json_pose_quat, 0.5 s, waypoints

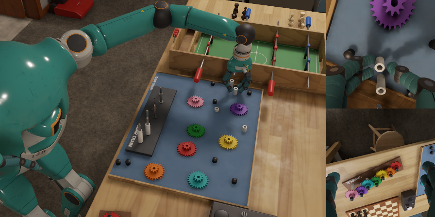R 334 -250 251, 16 23 -96, -17 96 20, 126, tips 0 -75 146, 12 74 147, -12 74 147. L 533 578 42, 0 0 -100, -75 -67 0, 19, tips 0 19 146, 12 -17 147, -12 -18 147. Base. Camera 855 -462 952, -38 61 -70, 85 53 0
{"right": {"position": [0.334, -0.250, 0.251], "rotation": [0.090, -0.075, 0.987, 0.110], "gripper": 0.126, "thumb": [0.000, -0.075, 0.146], "index": [0.012, 0.074, 0.147], "middle": [-0.012, 0.074, 0.147]}, "left": {"position": [0.533, 0.578, 0.042], "rotation": [0.002, -0.913, 0.409, -0.001], "gripper": 0.019, "thumb": [0.000, 0.019, 0.146], "index": [0.012, -0.017, 0.147], "middle": [-0.012, -0.018, 0.147]}, "base": [0.000, 0.000, 0.000]}

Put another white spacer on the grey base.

{"right": {"position": [0.333, -0.250, 0.251]}, "left": {"position": [0.533, 0.578, 0.031], "rotation": [0.002, -0.913, 0.409, -0.002], "thumb": [0.000, 0.018, 0.145], "middle": [-0.012, -0.018, 0.146]}}
